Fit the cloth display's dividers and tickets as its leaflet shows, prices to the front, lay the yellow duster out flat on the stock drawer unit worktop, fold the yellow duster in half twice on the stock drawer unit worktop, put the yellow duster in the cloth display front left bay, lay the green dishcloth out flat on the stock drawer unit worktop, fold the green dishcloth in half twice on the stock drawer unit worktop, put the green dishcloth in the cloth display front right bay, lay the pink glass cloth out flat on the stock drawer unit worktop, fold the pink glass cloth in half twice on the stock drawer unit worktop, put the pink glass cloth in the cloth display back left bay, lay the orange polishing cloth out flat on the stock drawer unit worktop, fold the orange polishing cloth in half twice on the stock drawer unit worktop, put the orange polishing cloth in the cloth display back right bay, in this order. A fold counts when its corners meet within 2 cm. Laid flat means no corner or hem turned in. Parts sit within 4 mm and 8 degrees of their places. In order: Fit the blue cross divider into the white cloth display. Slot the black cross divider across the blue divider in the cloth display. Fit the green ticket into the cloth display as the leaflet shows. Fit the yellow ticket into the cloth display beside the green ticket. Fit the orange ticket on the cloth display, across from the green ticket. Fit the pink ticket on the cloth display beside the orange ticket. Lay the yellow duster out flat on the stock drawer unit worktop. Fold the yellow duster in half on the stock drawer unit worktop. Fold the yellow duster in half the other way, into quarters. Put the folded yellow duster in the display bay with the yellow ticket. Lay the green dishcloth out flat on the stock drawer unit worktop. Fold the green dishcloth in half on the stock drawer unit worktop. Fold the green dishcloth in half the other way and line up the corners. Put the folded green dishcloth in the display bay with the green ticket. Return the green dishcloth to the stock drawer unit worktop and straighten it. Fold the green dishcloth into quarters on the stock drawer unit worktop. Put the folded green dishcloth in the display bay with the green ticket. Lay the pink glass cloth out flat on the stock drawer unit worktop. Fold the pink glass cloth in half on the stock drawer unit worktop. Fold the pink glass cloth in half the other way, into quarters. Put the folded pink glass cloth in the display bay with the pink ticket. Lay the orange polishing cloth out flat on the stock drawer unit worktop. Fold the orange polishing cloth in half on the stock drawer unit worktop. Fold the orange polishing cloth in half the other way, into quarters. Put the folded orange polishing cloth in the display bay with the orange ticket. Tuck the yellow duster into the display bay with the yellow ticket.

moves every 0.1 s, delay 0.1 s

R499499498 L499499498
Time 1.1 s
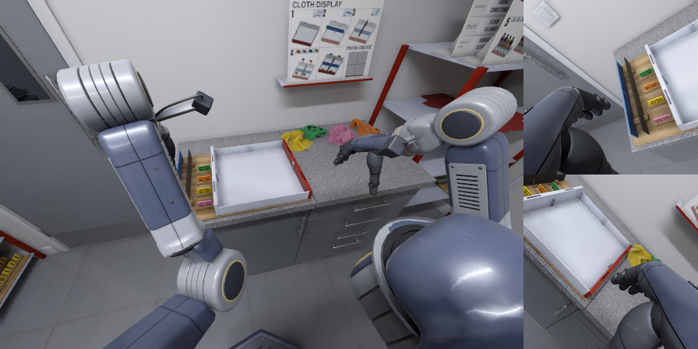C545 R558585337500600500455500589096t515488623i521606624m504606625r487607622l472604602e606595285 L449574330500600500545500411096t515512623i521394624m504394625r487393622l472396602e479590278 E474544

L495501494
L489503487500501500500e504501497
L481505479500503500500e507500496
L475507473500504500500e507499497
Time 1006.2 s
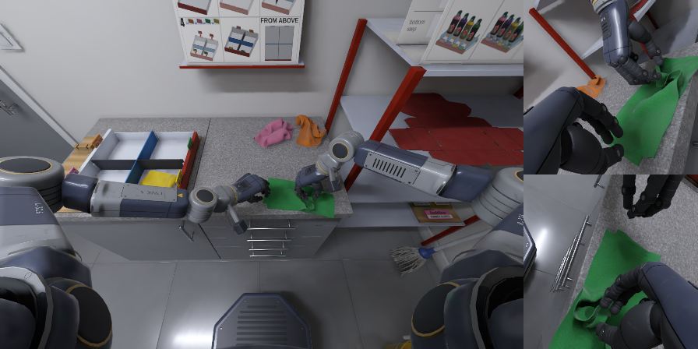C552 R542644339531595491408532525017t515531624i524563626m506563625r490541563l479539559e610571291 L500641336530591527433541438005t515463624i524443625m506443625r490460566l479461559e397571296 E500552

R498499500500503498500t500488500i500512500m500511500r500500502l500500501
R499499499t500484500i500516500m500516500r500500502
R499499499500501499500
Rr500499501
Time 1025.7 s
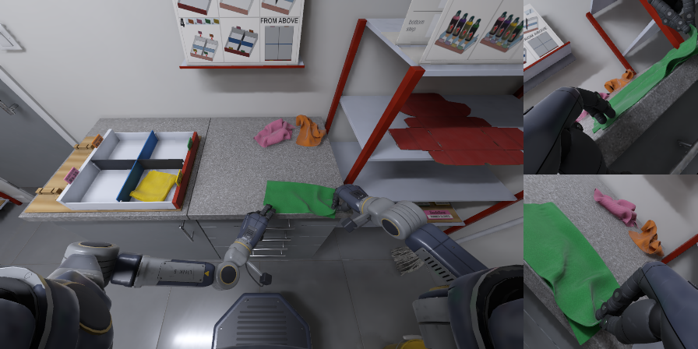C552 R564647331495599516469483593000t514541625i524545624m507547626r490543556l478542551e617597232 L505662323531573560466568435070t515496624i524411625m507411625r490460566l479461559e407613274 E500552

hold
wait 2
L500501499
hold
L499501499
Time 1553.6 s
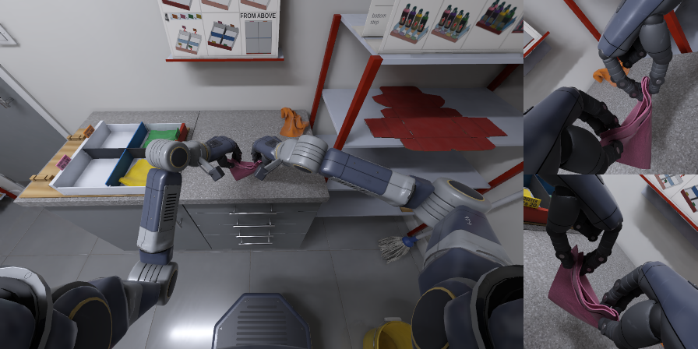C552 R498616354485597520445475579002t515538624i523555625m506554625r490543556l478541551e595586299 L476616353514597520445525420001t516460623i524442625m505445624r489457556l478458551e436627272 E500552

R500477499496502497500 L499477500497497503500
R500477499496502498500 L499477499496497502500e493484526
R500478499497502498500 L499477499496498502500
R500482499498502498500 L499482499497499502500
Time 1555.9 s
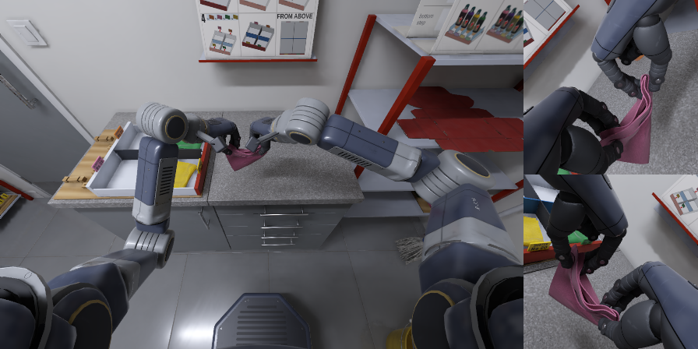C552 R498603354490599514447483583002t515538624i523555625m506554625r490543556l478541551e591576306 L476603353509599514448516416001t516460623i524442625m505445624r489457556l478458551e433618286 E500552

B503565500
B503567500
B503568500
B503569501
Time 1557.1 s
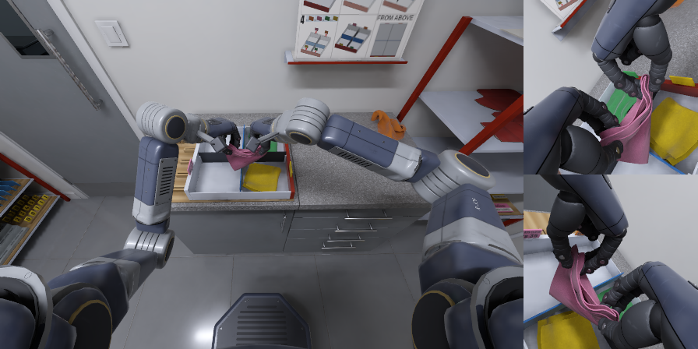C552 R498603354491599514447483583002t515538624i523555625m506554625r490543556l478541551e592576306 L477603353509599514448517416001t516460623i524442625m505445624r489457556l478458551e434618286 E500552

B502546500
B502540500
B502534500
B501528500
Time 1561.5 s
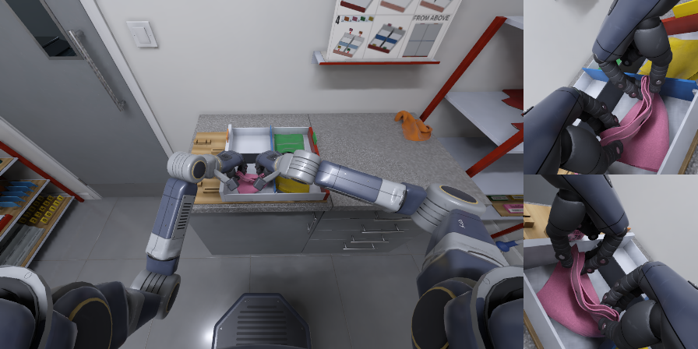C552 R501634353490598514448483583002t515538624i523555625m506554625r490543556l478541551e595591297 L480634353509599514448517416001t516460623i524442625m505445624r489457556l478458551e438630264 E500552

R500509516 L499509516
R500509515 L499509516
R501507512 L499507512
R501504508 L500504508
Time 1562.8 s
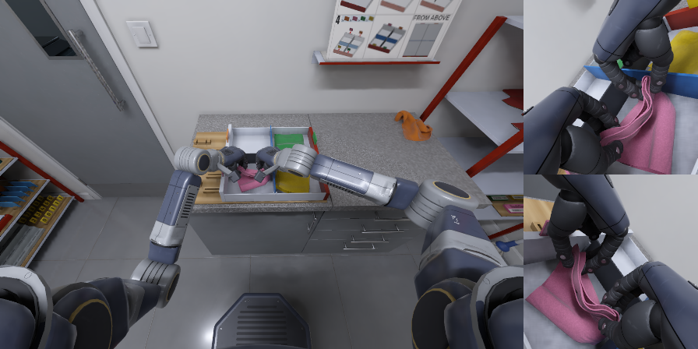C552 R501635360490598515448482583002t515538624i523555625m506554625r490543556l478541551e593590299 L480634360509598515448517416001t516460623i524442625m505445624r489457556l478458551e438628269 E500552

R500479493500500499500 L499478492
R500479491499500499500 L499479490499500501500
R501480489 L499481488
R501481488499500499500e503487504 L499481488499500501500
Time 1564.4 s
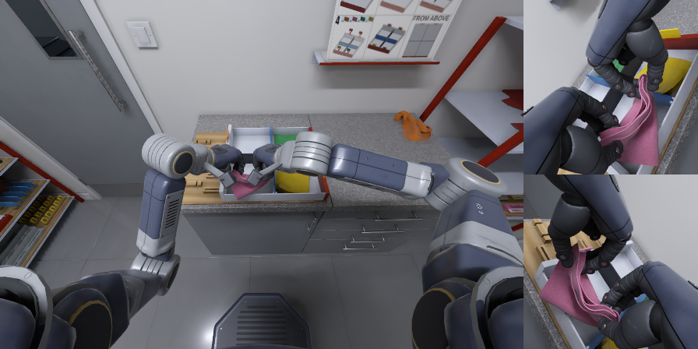C552 R501612334494600507447491584002t515538624i523555625m506554625r490543556l478541551e596578302 L480612333505600508448509415001t516460623i524442625m505445624r489457556l478458551e437627273 E500552

R500504478 L499503478e498505490
R500504478 L498504479499500501500
R500503482 L499503482
R500502488499500499500e500498501 L500502488
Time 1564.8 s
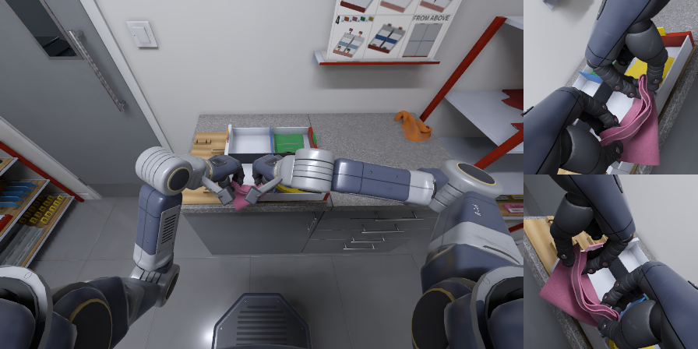C552 R501613325495600507447492585002t515538624i523555625m506554625r490543556l478541551e595580302 L480613325504600507447508415001t516460623i524442625m505445624r489457556l478458551e438629268 E500552

R500501493 L500501494
hold
hold
L499499499
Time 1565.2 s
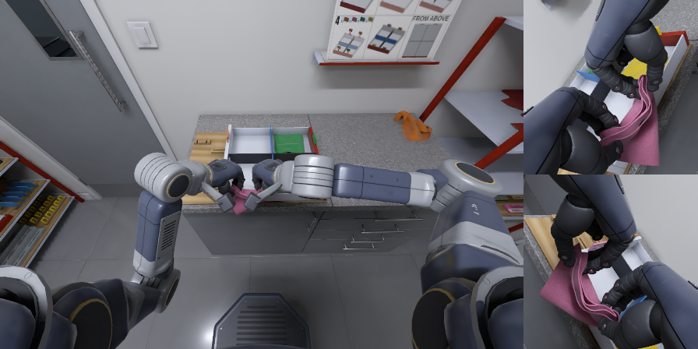C552 R501614324496600506447493585002t515538624i523555625m506554625r490543556l478541551e595579303 L480614323504600506447507415001t516460623i524442625m505445624r489457556l478458551e438629267 E500552

hold
R501500499 L499500498
R501504499 L499503498
R500508498 L499507499
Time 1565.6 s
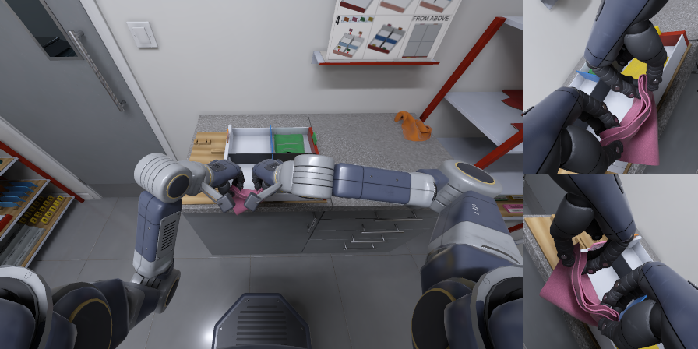C552 R501615324496600506447493585002t515538624i523555625m506554625r490543556l478541551e595580302 L480615323504600506447507415001t516460623i524442625m505445624r489457556l478458551e438630266 E500552

R500512498 L499512499
R500515498 L499515498
R500516499 L499516499
R501516500501500501500 L499516500501500500500
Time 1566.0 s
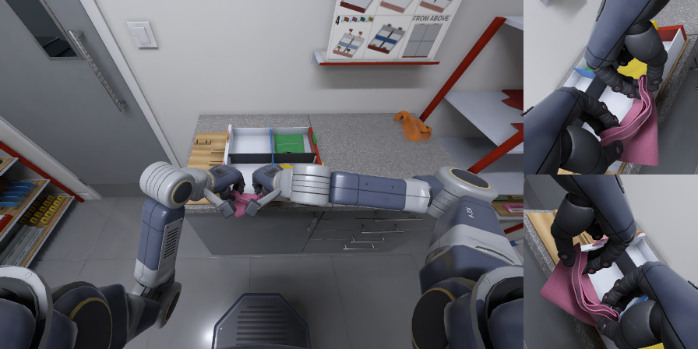C552 R501621323496600506447493585002t515538624i523555625m506554625r490543556l478541551e595583301 L480621323504600506447507415001t516460623i524442625m505445624r489457556l478458551e440632258 E500552

R501516503502500501500 L499516502502500499500
R501515505502500501500e505507494 L499516504502500499500
R501512508502500501500e504503495 L499512509502500499500
R501508512502500501500 L499508513502500499500
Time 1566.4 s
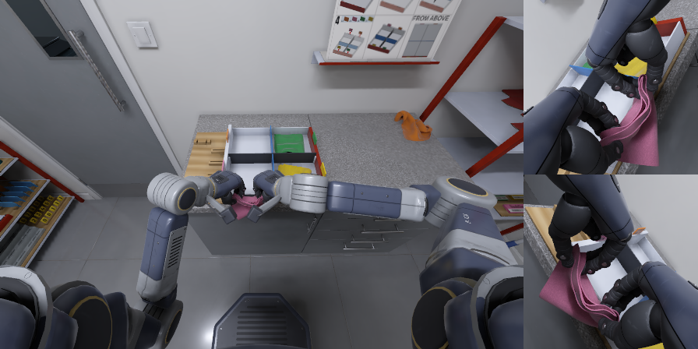C552 R501627326494599508447490584002t515538624i523555625m506554625r490543556l478541551e597587298 L480627325506599508447510416001t516460623i524442625m505445624r489457556l478458551e442633250 E500552

R500506516502500501500 L498506515502500499500
R500505516502499501500 L498505515502500499500
R501504516502500501500 L499503516502499499500
R501504516502500501500 L499503516502499499500
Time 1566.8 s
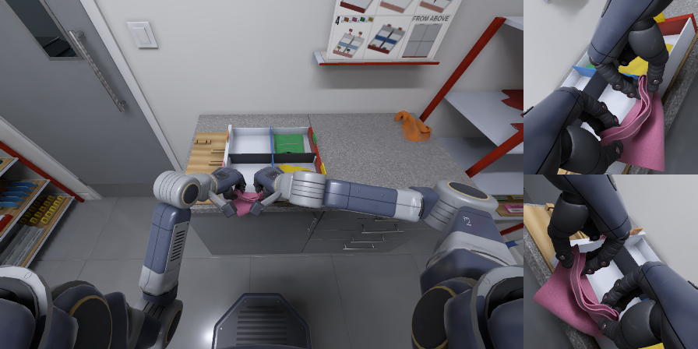C552 R501630333492599511447487584002t515538624i523555625m506554625r490543556l478541551e598588297 L480630332507599511448513416001t516460623i524442625m505445624r489457556l478458551e442633252 E500552

R501503516502500500500 L499503516502500499500
R501503516502500500500 L498502517502500499500
R500503516502500501500e500498502 L499502517502500499500
R500503516502500501500e499498503 L499503517502500500500
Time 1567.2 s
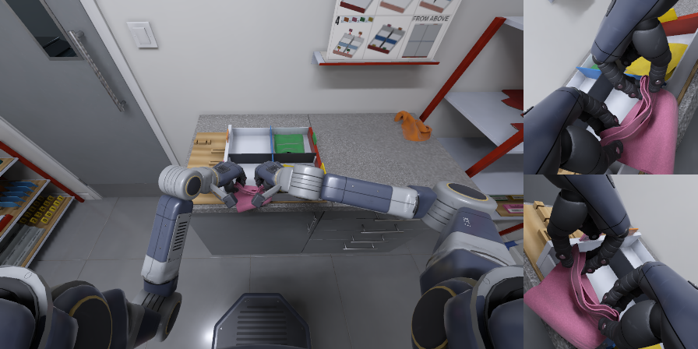C552 R501631340491599513447484584002t515538624i523555625m506554625r490543556l478541551e598588297 L480631340509599513448516416001t516460623i524442625m505445624r489457556l478458551e440633255 E500552

R500504516e498498503 L499504516502500500500
R500504516 L499503515
R501504516 L499504515
R501505516 L499504516
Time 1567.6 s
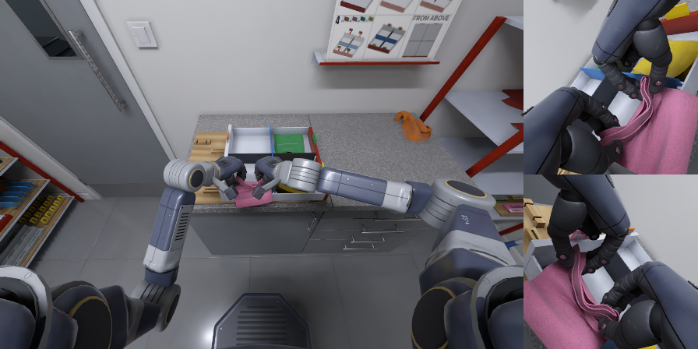C552 R501633347491599514447483583002t515538624i523555625m506554625r490543556l478541551e597587298 L480633347509599514448517416001t516460623i524442625m505445624r489457556l478458551e439632259 E500552

R501505516 L499504516
R501506516 L499505516
R501506516 L499506516
R501506515e496498504 L499506515
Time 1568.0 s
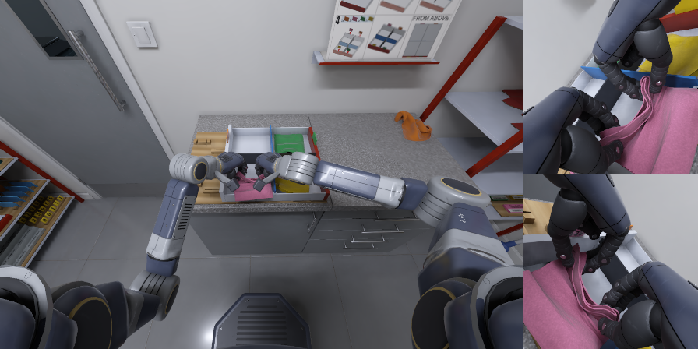C552 R501636354491599514447483583002t515538624i523555625m506554625r490543556l478541551e595587299 L480636354509599514448517416001t516460623i524442625m505445624r489457556l478458551e438630264 E500552

R501504512e497497504 L499504512
R501503508e498498503 L499503507
Re499499502 L499501503
hold
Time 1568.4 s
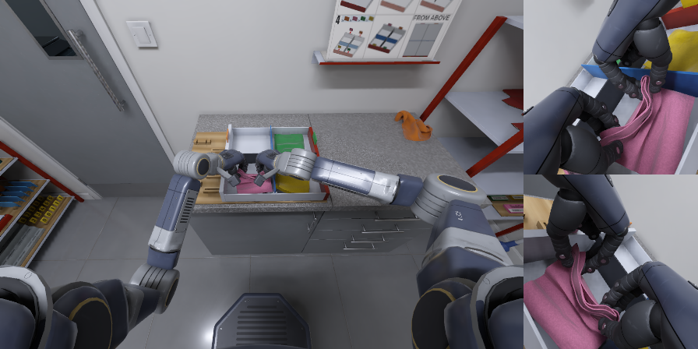C552 R501638358491599514447483583002t515538624i523555625m506554625r490543556l478541551e594586300 L480637357509599515448517416001t516460623i524442625m505445624r489457556l478458551e438629266 E500552

R500499500
hold
L499499500
hold
R501500502 L499500502
R501502505 L499502505
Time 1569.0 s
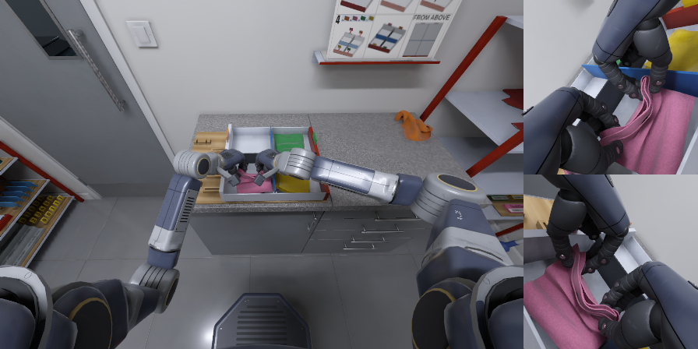C552 R501637358491599514447483583002t515538624i523555625m506554625r490543556l478541551e594586301 L480637358509598515448517416001t516460623i524442625m505445624r489457556l478458551e437629266 E500552

R500504508 L499503508
R500505510 L499504510
R500504511 L499505511
R500504511 L499505511
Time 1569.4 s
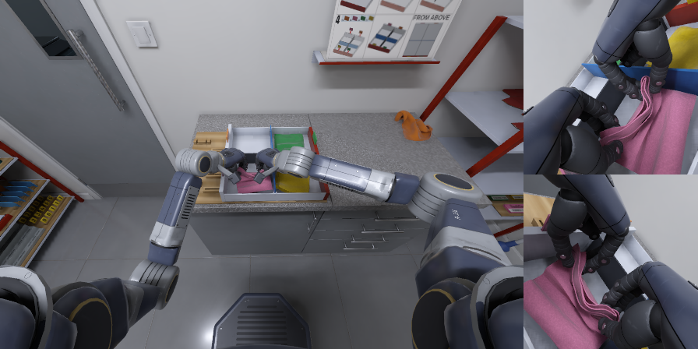C552 R501640362491599514447483583002t515538624i523555625m506554625r490543556l478541551e592586302 L480639361509599515448517416001t516460623i524442625m505445624r489457556l478458551e437628269 E500552

R500505511 L498505510
R499505510 L498505510
R499505510 L499505510
R500506510e494498504 L499505510
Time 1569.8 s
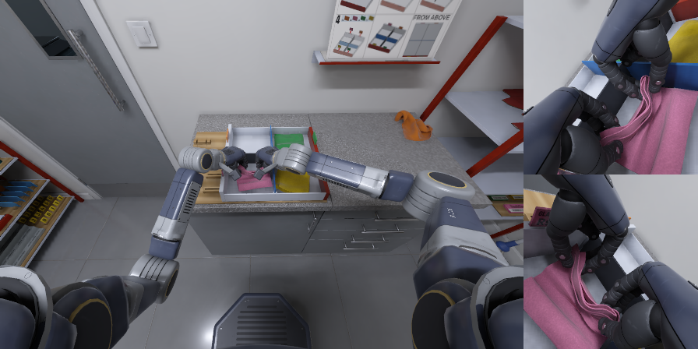C552 R501642366491599514447483583002t515538624i523555625m506554625r490543556l478541551e590587303 L479642366509599515448517416001t516460623i524442625m505445624r489457556l478458551e437627271 E500552

R500506510e494498504 L499506509
R500506510e494499504 L499506509
R500507509e494501503 L499507509
R500507509e494501503 L499507509
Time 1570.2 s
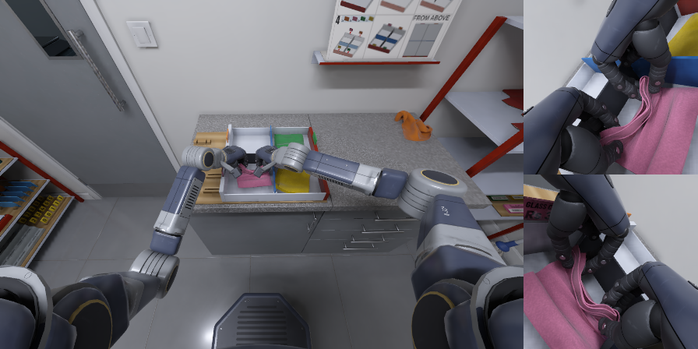C552 R501645371491599514447483583002t515538624i523555625m506554625r490543556l478541551e587587304 L479645370509599515448517416001t516460623i524442625m505445624r489457556l478458551e437626273 E500552

R500505507e495500503 L499505507
R501503505e496500502 L499503505
Re498500501
R501501501
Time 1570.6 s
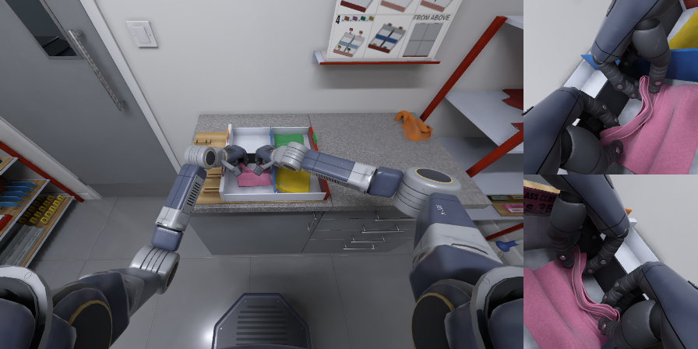C552 R500648374491599514447483583002t515538624i523555625m506554625r490543556l478541551e586587305 L479647373509599515448517416001t516460623i524442625m505445624r489457556l478458551e437626275 E500552

hold
R501500500
hold
R501500499t502512496i499494498m500495498r500499502l500499501 Lt500492497i498506498m500503498r500501502l500501501
Rt501503499i500500499m500501499r500498506l501498505 L500500498t499502500i499499500m501497500r500502506l501501503
R501499498t500491500i500510500m500510500r500496507l501497506 L500499497t499511502i500493501m501490502r500501506l501502507
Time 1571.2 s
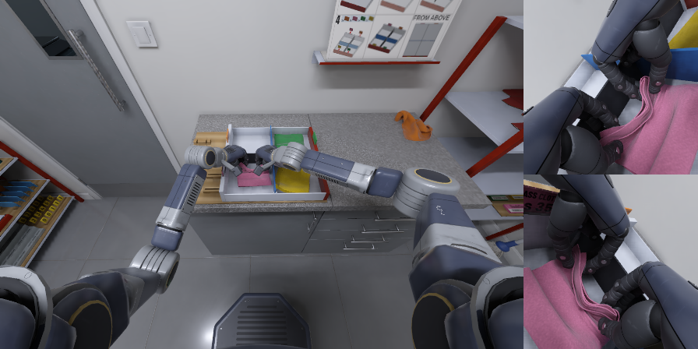C552 R500648374491599514447483583002t515538624i524555625m506555625r490543557l478541551e586587305 L479647373509598515448517416002t516460623i524442625m506445624r490457557l478459551e437626275 E500552

Rt500495501i500505500m500505500r500498507l501499506 Lt499510502i500495501m501493502r500502508l501501505
R500497498t499486501i500512500m500512500r500499505l500500504 L500497498t499513501i500491500m500490501
R500496498t500491500i500507500m500507500r500500502 L500496498t499508500i500495500m500494500l500500502
R500495499t500494500r500500501 L500495500t500504500
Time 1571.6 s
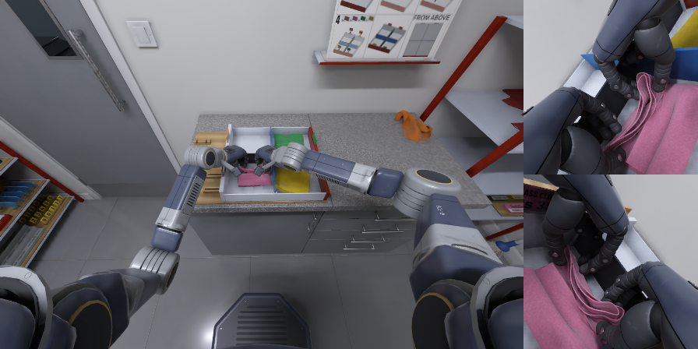C552 R501647373491599514447483583022t515528625i524565625m506566625r490540565l479539559e587587304 L479647372509599515448517416023t515472624i523434625m506434625r490460565l479460557e437626274 E500552

R499493501l500500501 L500493501m500499500l500500502
R499491502 L500491502
R500489503 L500489503
R500486503 L501487503
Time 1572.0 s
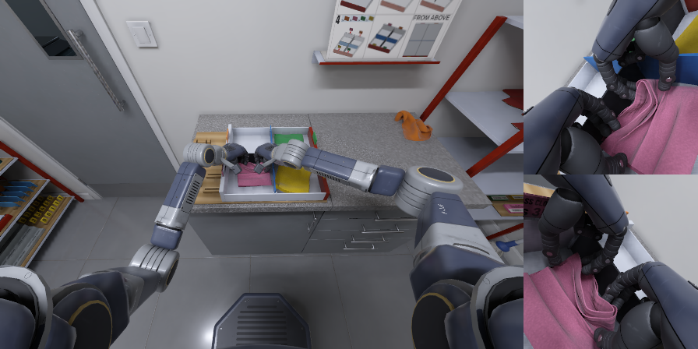C552 R501645374491599514447483583028t515525625i524568625m506568625r490540566l479539560e586586305 L479644373509598515448517416028t515475624i524432626m506431625r490460566l479461559e436625276 E500552

R499484502e500488504 L501484503
R499482500e501487504 L500481501
R500480499e502488503 L499480499
R502483497500499500500e504490501 L498484496500501500500
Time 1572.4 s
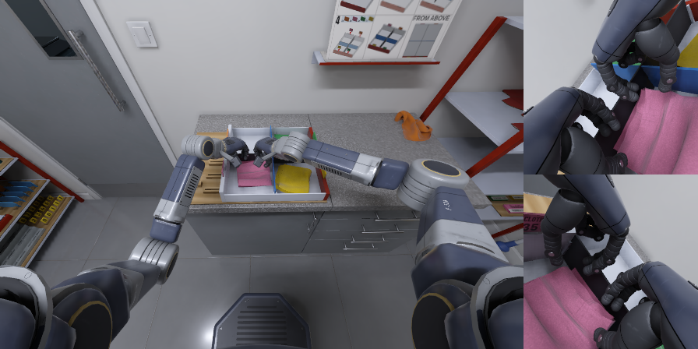C552 R501637375491599514447483583028t515525625i524568625m506568625r490540566l479539560e587580307 L479637375509598515448517416028t515475624i524432626m506432625r490460566l479460559e436623280 E500552

R503485494500496500500 L497486494500502500500
R505484491500494500500 L496485492500503500500
R506481489500494500500 L495482491500504500500
R505483486500493500500 L493482489500505500500
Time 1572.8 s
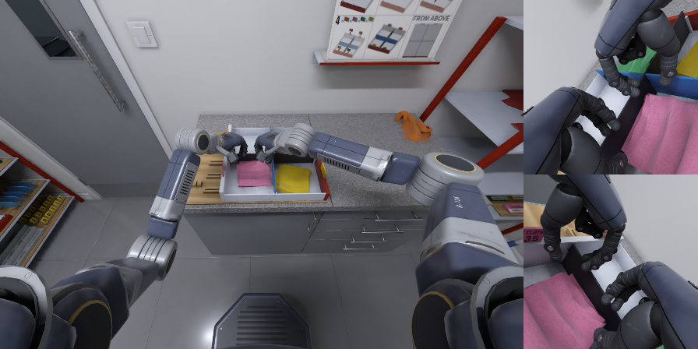C552 R502630373490599514442483580028t515525625i524568625m506568625r490540566l479539560e592576305 L478630372509598515445517418028t515475624i524432626m506432625r490460566l479460559e434622281 E500552

R505486483500491500500 L492483487500506500500e490497503
R505489480499490499500 L490485486500506500500
R505491478499490499500e513489493 L489487484500507500500
R505492477499489499500 L489487484500507500500
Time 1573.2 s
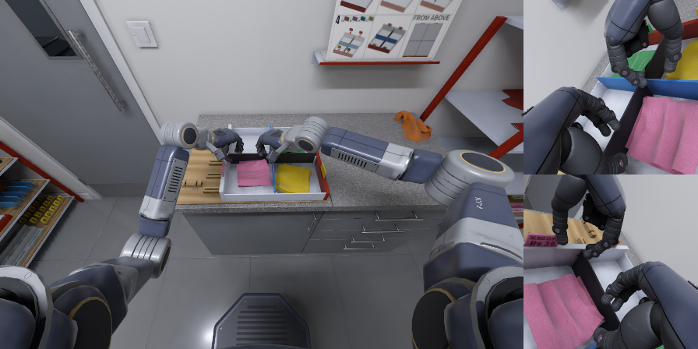C552 R505624365489599512432484572028t515525625i524568625m506568625r490540566l479539560e598572302 L474623367510598514438518423028t515475624i524432626m506432625r490460566l479460559e430621280 E500552

R505492478498490499500 L489488484499507500500
R504493482498492499500 L491491487499506500500
R503495488499494500500 L494494491500504500500
R501498493 L497497495
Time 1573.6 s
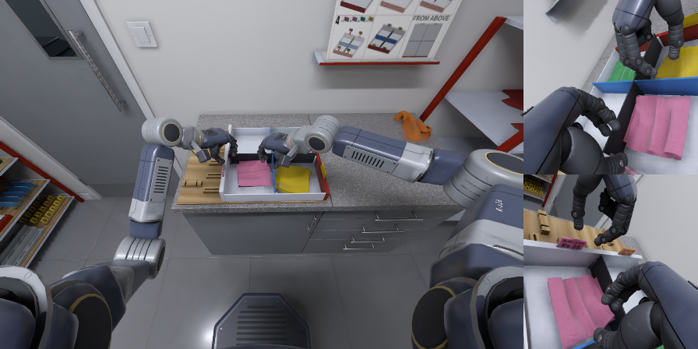C552 R507622357489599509423486562028t515525625i524568625m506568625r490540566l479539560e602570300 L470619361512598513431517430028t515475624i524432626m506432625r490460566l479460559e428621280 E500552

hold
R500500499
hold
L500499499
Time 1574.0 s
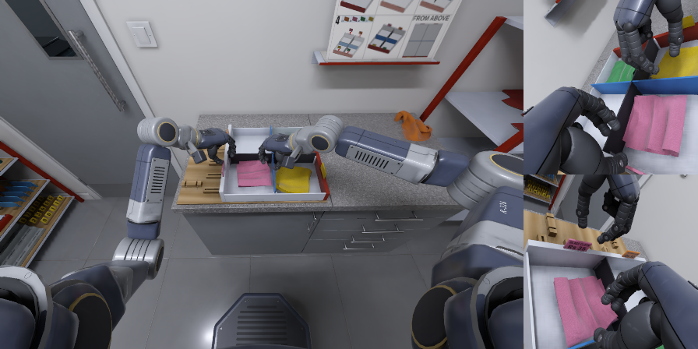C552 R507622356488599508422486561028t515525625i524568625m506568625r490540566l479539560e602570299 L469619360512598513431517430028t515475624i524432626m506432625r490460566l479460559e428621280 E500552

hold
R499500500500499500500t500501500 L501500498500499500500t500501500i500499500m500499500
R498500503501498500500 L502501496499496500500
R496501505502497500500t500504499i500499500m500499500 L504503493499493500500t500503500i500497500m500497500
R494501507502495499500t501508498i500497499m500497499r500501499l500500498 L506505491499491501500t500503500
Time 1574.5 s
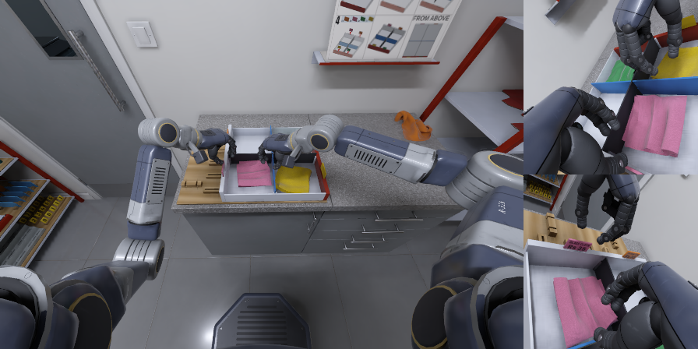C552 R506622357488599509421485559028t515526625i524568625m506568625r490540566l479539560e601571300 L470619360512599512434517427029t515475624i524431626m506431625r490460566l479460559e429622278 E500552

R493501509502494499500t500503500i500499500m500499500r500501500l501500500 L507506490499490501500t500505500i500496500m500496500
R493502510502494500500t500507499i500497500m500497499r500500499l500500499 L507506491499489501500t500503500
R494502510502494500500t500498501i500501501m500500501r500500501l500500501e491504506 L506506491499489501500t500504500i500496500m500496500
R493501509502494500500t500505499i500497500m500497500r500500499l500500499e490503507 L507506490499489501500
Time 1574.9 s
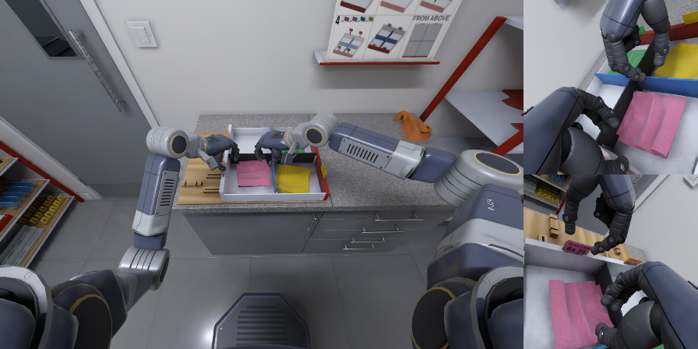C552 R503623362488599510416484551018t515532623i524566625m506566624r490540565l479539559e597572303 L473622356508599512446515417038t515480624i524427626m507426625r490460566l479460559e433625274 E500552

R493501510502494500500t500498500i500499500m500501500r500500501l500500501e490505506 L507506489499489501500t500504500i500496500m500496500
R494502509502494500500t500497501m500499500 L506506490499489501500
R493502509503494500500t500499500 L506507491499489501500t500505500i500496500m500496500
R491502508503494500500t500505499i500497499m500497499r500500499l500500499 L507508491499489501500
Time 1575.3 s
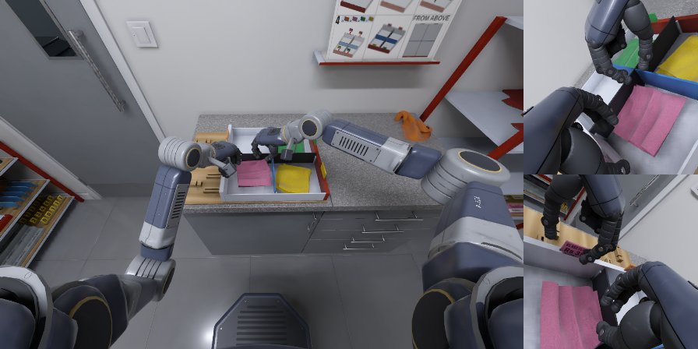C552 R500624367487598512411483543019t515531624i524564625m506565625r490540566l479539560e593575305 L475625352505599512460513409046t515483624i524423626m507422625r490460566l479460559e436628269 E500552

R489504507503494501500t499500500i500500501m501500500r500499500l501500500 L508510491499489500500t500505500i500495500m500496500
R486505505503493501500t500504499i500498499m500498499r500500499l500500499 L508514492499489500500
R484506504504492501500t500499501i500499500m500499501r500500501l500500501 L508516492499490501500t500505500i500495500m500495500
R484506504504492501500t500501500m500499500l500501500 L508516492499490501500
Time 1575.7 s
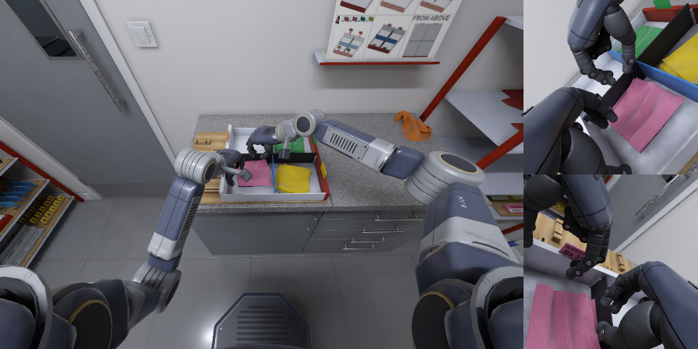C552 R495626370485598515407481532014t515534623i524563625m506563624r490540565l479539559e587579307 L479630349503599511476511403056t515489624i524418626m507418625r490460566l479460559e439630265 E500552

R484507504504492501500t501505499i499497500m500498500r500500498l500500498 L508516493499489500500t501505500i500496500m500495500
R483507504504492502500t500499500i500501500m500501500r500501500l501500500 L508516493499489500500
R484507504504492502500t500503500i500499500m500498500r500500499l501500500e483508505 L508516493499490500500t500504500i500496500m500496500
R485508503504493501500t499499502i501499501m500498501r500500501l500500501 L507515494499491500500
